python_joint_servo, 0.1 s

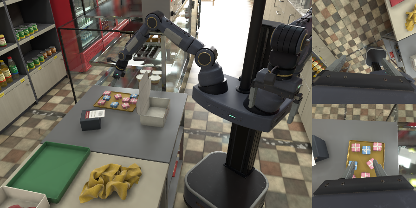R joints 62 42 -9 77 17 17 -34, 305 -756 852, 25 -37 -89, -78 -63 4, 54. L joints -2 15 -5 72 -19 92 -3, 463 323 1209, 0 0 -100, 0 -100 0, 110. Torso joints 565. Base. Camera 1152 550 1661, -57 -61 -54, -71 70 -3
right.servo_j([1.090, 0.741, -0.163, 1.336, 0.300, 0.299, -0.587])
right.gripper.move(0.054)
left.servo_j([-0.043, 0.269, -0.081, 1.260, -0.327, 1.600, -0.046])
left.gripper.move(0.110)
torso.move(0.565)
base.move(0.000, 0.000, 0.000)

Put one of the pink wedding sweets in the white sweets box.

right.servo_j([1.161, 0.884, -0.132, 1.136, 0.335, 0.308, -0.574])
left.servo_j([-0.044, 0.269, -0.080, 1.260, -0.328, 1.600, -0.046])
